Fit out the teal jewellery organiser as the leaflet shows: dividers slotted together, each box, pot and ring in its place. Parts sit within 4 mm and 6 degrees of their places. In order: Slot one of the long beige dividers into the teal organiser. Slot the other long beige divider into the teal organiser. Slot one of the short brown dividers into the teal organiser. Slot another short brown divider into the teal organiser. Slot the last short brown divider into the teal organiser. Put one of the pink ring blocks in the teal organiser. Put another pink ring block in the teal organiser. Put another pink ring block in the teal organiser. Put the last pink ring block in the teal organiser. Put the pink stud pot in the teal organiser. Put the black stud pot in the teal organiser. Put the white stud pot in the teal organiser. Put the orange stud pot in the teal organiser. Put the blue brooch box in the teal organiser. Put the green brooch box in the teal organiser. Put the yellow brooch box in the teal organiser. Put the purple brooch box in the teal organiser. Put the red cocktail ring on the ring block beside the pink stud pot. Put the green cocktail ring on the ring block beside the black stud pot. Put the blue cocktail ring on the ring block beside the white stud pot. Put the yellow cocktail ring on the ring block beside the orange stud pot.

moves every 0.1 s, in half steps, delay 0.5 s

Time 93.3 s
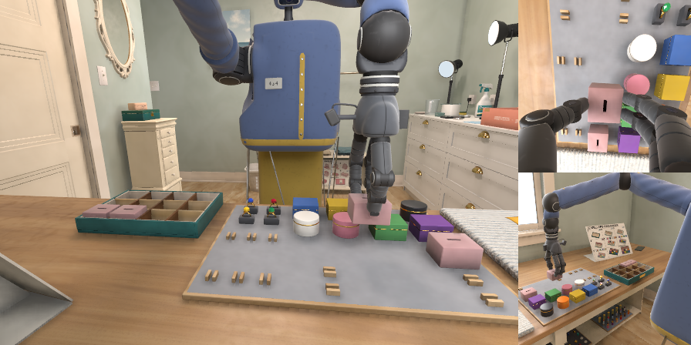C515 R547545372498600498513502599051t500463676i515537678m485537678e459423419

R402500534498500504500e420492531
R402500534498500506500e422494533
R400500534498500506500e420494537
R402498534498500504500e420498539
R400500536498502504500e420500543
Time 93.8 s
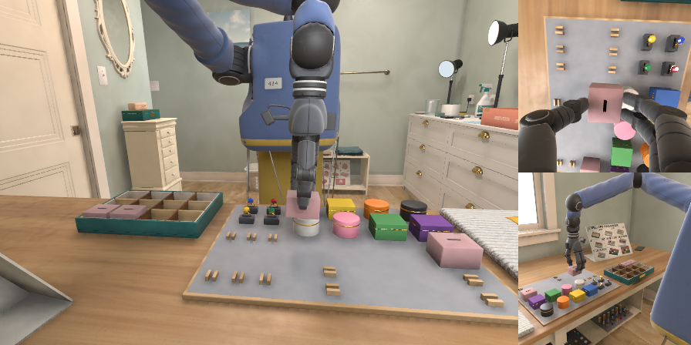C515 R516546382494600494513506599051t500463676i515537678m485537678e429419428

R400500536498502506500e423500545
R402500534496500506500e423500549
R402500534e423502553
R402500534498500506500e423504555
R400500534496500506500e425506559
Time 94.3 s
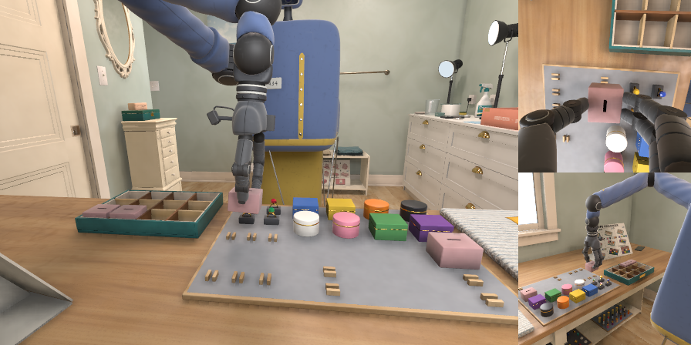C515 R488546392491599492513509599051t500463676i515537678m485537678e406417439

R404498534e428510562
R412500531498500504500e433510560
R425504526498500504500
R449508519498502504500
R471512512
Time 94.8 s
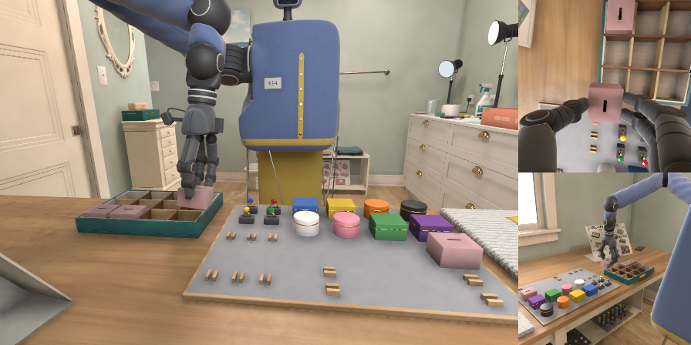C515 R460547401487598489512513598051t500463676i515537678m485537678e384416455

R486512507
R496508502500500502500
R500504502
hold
R502498502
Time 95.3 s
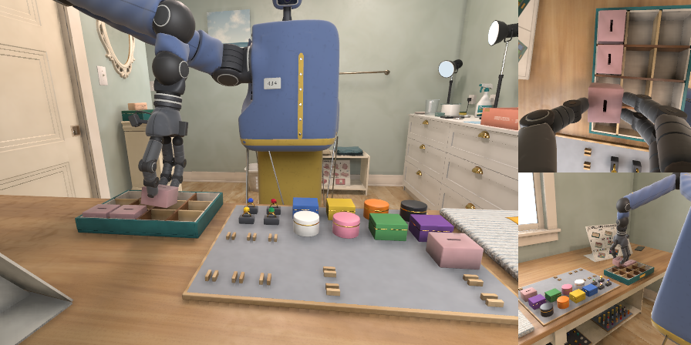C515 R442549407484598487513515598051t500463676i515537678m485537678e371419467

hold
hold
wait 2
R500504502502498502500
R500512500
R500514500502500500500
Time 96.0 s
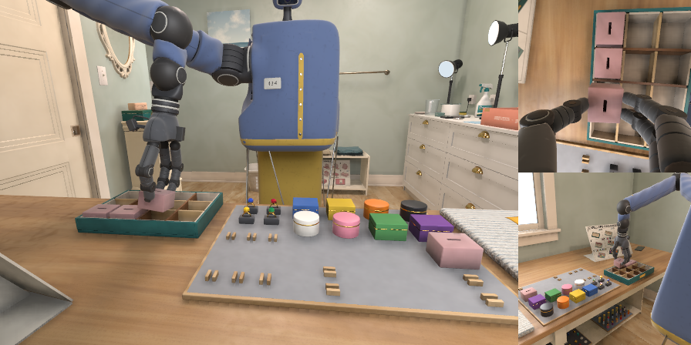C515 R441551407484598487513515598051t500463676i515537678m485537678e371421467

R502512502
R506508506502500498500
R508502506504498496500
R502502500509500487500
R494506496515500481500
R490514495515500479500e469526526
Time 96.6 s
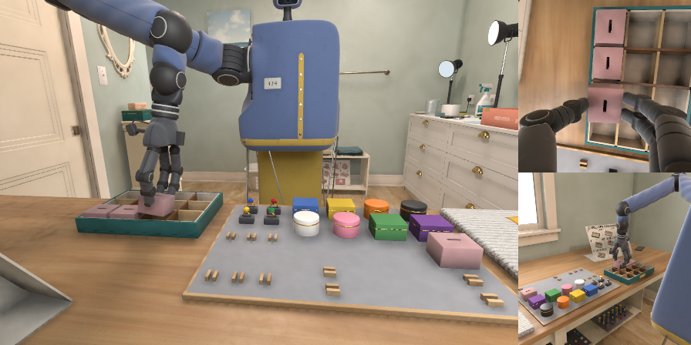C515 R440554407483598489512513598051t500463676i515537678m485537678e371422466

R492518494513500483500e477526515
R494518496508500492500e484524507
R498514498t500516496i500487497m500487497e494516500
R502506502t500505499i500496499m500495499
R502500502t500499500i500501500m500501500
